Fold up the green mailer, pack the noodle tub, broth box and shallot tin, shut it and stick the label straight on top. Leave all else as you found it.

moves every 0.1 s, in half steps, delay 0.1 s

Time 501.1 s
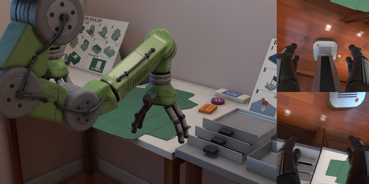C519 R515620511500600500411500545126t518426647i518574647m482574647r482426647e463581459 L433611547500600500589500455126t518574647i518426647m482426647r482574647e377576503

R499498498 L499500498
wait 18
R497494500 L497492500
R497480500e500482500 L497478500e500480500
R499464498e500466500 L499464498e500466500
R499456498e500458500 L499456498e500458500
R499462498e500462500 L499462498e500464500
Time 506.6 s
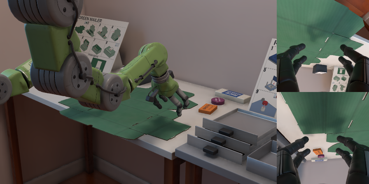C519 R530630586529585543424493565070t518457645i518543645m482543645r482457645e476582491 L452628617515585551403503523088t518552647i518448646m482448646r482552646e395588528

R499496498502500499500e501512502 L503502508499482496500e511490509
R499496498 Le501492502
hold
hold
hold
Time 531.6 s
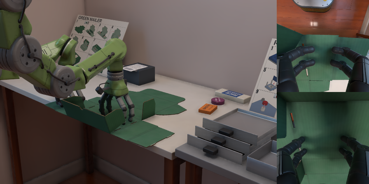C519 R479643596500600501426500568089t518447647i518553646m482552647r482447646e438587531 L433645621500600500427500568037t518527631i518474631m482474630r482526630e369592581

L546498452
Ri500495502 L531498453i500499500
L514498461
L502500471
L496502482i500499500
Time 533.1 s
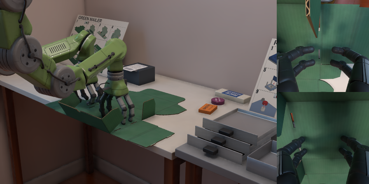C519 R479643596500600501426500568089t518447647i518553646m482552647r482447646e438587531 L447642633500600500427500568038t518527631i518473631m482474630r482526630e384585591

L511496586496500495500
Rm500501500 L519502584493500490500
Ri500493501r500510501 L522506577491500488500
L515504549494500491500
Ri500492502 L507500518498500496500
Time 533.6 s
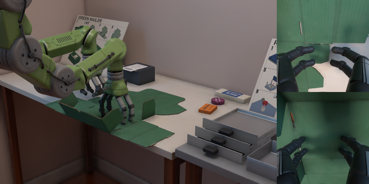C519 R479643596500600501426500568089t518447647i518553646m482552646r482447647e438587531 L451642651506600494427509568038t518527631i518473631m482474630r482526630e389579603

R501524496
hold
hold
L502502501
L502510501
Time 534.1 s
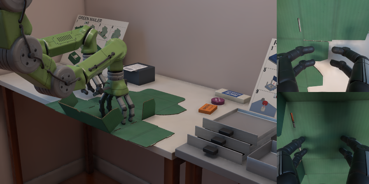C519 R479643596500600501426500568089t518447647i518553647m482552647r482448646e438587531 L451642652507600493428510568038t518527631i518473631m482474630r482526630e390578605

Ri500491501 L500526500
Rr500510502 L501532498
L502526497500498500500
L505516496
Rm500499500 L508508493
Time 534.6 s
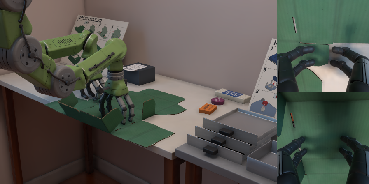C519 R479643596500600501426500568089t518447647i518552646m482552647r482447647e438587531 L451647651507600493427510568038t518527631i518473631m482474630r482526630e390578605

Rr500511501 L512504491
L512502491
L508502493
L506502495t500499500
Rr500512501 L505498496t500498500
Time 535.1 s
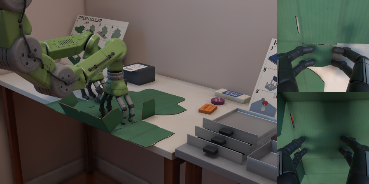C519 R479643596500600501426500568089t518447647i518552646m482552646r482447646e438587531 L453647650507600494427510568039t518528631i518473631m482474630r482528631e391578604

L505490496t500497499
Ri500491502 L505482496
L506472495t501495498r500497499
Rr500513502 L509466492
L515460486t500494498r500496499
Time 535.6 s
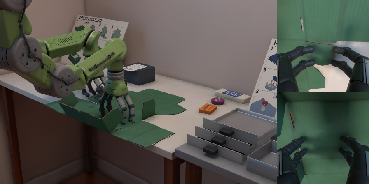C519 R479643596500600501426500568089t518447647i518552647m482552646r482447646e438587531 L454642649507600494427510568040t519529631i518473631m482474630r482528631e391578604

L523456480
Rr500513501 L532456471
L540462463t500494499
Rr500514501 L548472456r500497500
L553486453
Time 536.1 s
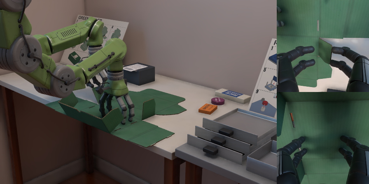C519 R479643596500600501427500568089t518447647i518552647m482552647r482447647e438587531 L461630642507600494427510568035t519524629i518473631m482474630r482524629e395575602

Ri500491501 L553502453r500500502
L549516454t500500501r500502502
Ri500490501 L547530458t500502502r500504503
L539544464t500503502r500506503
Ri500489501 L530552473t500504502r500506503
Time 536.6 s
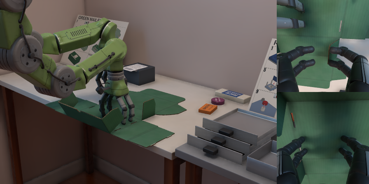C519 R479643596500600501427500568090t518447647i518553647m482552647r482448646e438587531 L474634631507600494427509568034t519523630i518473631m482474630r482525631e402572598

L524548481t500503501r500502500
L515546486t500503501
Ri500489501m500501500 L508536493
L504520498
Ri500488501 L500498503t500500499
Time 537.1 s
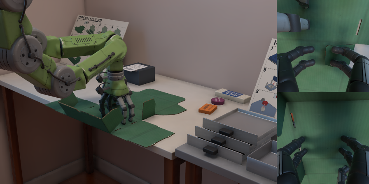C519 R479643596500600501427500568090t518447647i518553646m482552646r482448647e438587531 L477644627507600493427509568038t519527631i518473631m482474630r482526631e405571597

L495472506
L488456513
L481452518
Ri500488501 L476456522
L472462527
